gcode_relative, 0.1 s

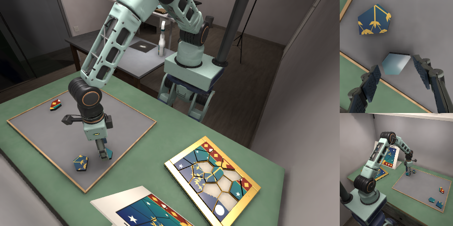R 586 -33 54, 1 0 -100, -58 -81 -1, 69. Base. Camera 754 327 628, -62 -33 -71, -56 82 11

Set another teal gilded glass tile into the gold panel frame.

G91 G1 X-0.3 Y0.0 Z-4.0
